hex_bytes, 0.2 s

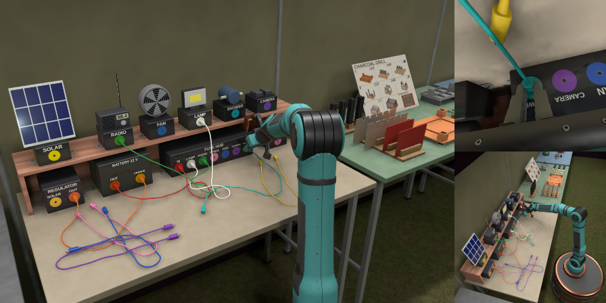R 88 769 1581, -38 68 63, -85 0 -52, 12. Base. Camera 819, 0 45 89, 100 1 0

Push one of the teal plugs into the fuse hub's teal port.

8038007F27F880980AFF2800800800
